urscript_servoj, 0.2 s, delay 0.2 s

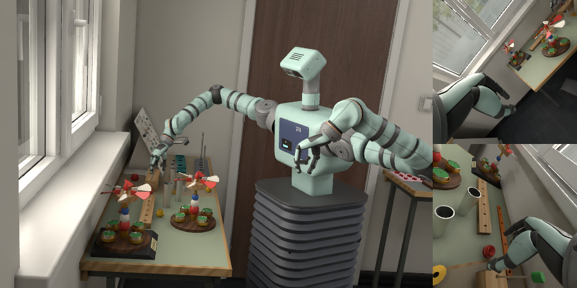R joints 70 93 -86 104 101 -28 8, 496 -384 112, 0 0 -100, 91 42 0, 40, tips 12 3 105, 13 76 106, 5 37 62. L joints -24 87 61 125 133 -93 33, 340 378 342, 1 0 -100, -90 43 -1, 7, tips 13 -25 105, 13 -54 106, 5 -37 62. Torso joints 240. Base. Camera 1143 1347 689, -46 -86 -23, -89 45 9
servoj([1.2243, 1.6205, -1.5088, 1.8100, 1.7558, -0.4954, 0.1397]) # right
rq_move(127) # right
set_thumb([0.012, 0.003, 0.105]) # right
set_index([0.013, 0.076, 0.106]) # right
set_middle([0.005, 0.037, 0.062]) # right
servoj([-0.4153, 1.5185, 1.0608, 2.1898, 2.3170, -1.6196, 0.5766]) # left
rq_move(232) # left
set_thumb([0.013, -0.025, 0.105]) # left
set_index([0.013, -0.054, 0.106]) # left
set_middle([0.005, -0.037, 0.062]) # left
set_torso([0.240])
set_base([0.000, 0.000, 0.0000])

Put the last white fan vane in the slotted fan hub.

halt
